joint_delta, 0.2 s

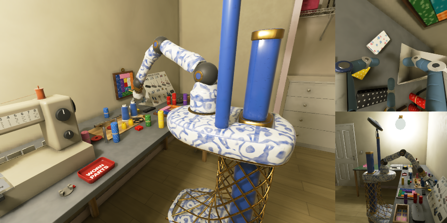R joints 18 59 7 83 80 -26 -4, 710 -248 81, 51 -49 -70, -32 -87 38, 57, tips 0 -36 138, 32 18 138, -31 18 138. Torso joints 582. Base. Camera -179 728 437, 50 -80 -34, -86 -51 -4

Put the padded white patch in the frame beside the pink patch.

R510554521388573554346499t500500500i500500500m500500499 B500500500
